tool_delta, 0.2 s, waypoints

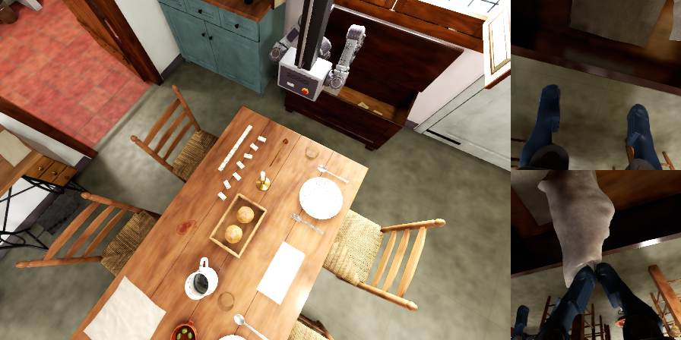R 624 1285 1295, -12 97 -19, 85 0 -53, 1. L 437 1332 1273, 0 100 0, 85 0 -53, 72. Base. Camera 1927, -4 94 34, 100 5 0

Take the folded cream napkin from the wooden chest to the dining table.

R455480384500499501499 L500500500 B500500500
